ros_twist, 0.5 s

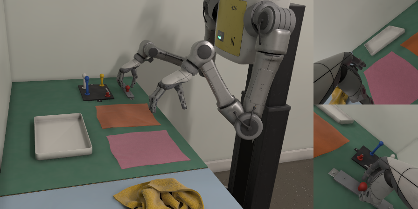R 431 -466 840, 0 0 -100, 100 1 0, 31, tips 15 27 134, 25 74 135, 6 74 135, -11 74 131. L 445 198 990, 0 0 -100, -100 0 0, 104, tips 9 10 133, 25 -112 135, 6 -113 135, -11 -113 131. Base. Camera 880 1317 1477, -31 -88 -37, -95 31 5

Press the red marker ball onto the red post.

right_twist: {linear: {x: 0.000, y: 0.000, z: -0.003}, angular: {x: 0.00, y: 0.00, z: 0.00}}
right_gripper: {position: 0.017}
right_thumb: {thumb_x: 0.002, thumb_y: 0.010, thumb_z: 0.000}
right_index: {index_x: 0.000, index_y: -0.018, index_z: 0.000}
right_middle: {middle_x: 0.000, middle_y: -0.017, middle_z: 0.000}
right_ring: {ring_x: 0.000, ring_y: -0.016, ring_z: 0.000}
left_twist: {linear: {x: 0.000, y: 0.000, z: 0.000}, angular: {x: 0.00, y: 0.00, z: 0.00}}
left_gripper: {position: 0.104}
left_thumb: {thumb_x: 0.000, thumb_y: 0.000, thumb_z: 0.000}
left_index: {index_x: 0.000, index_y: 0.000, index_z: 0.000}
left_middle: {middle_x: 0.000, middle_y: 0.000, middle_z: 0.000}
left_ring: {ring_x: 0.000, ring_y: 0.000, ring_z: 0.000}
cmd_vel: {linear: {x: 0.000, y: 0.000}, angular: {z: 0.000}}
